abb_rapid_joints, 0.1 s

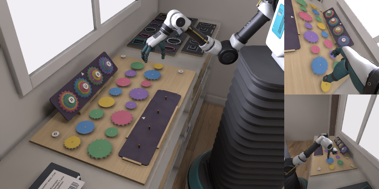R joints 23 6 105 19 -91 -16, 529 -219 111, 0 1 -100, 93 38 1, 83, tips 15 -2 125, 23 95 125, 6 96 125, -10 40 66, -22 39 60. Torso joints 382. Base. Camera 580 930 756, 0 -79 -61, -100 -2 2
MoveAbsJ [23.0,6.2,105.0,19.3,-91.2,-15.8], vmax, fine, tool0;
g_MoveTo 82.5;
Set_thumb [15.1,-2.0,124.7];
Set_index [23.4,95.3,125.4];
Set_middle [6.0,95.7,125.4];
Set_ring [-9.8,40.2,66.4];
Set_little [-21.5,38.6,59.9];
Set_torso [381.6];
Set_base [0.0,0.0,0.0];

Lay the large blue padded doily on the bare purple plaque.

MoveAbsJ [22.9,3.0,101.7,16.9,-88.0,-19.1], vmax, fine, tool0;
g_MoveTo 82.3;
Set_thumb [15.0,-1.3,124.0];
Set_middle [6.0,95.5,125.3];
Set_ring [-9.8,40.3,66.2];
Set_little [-21.3,38.6,59.9];
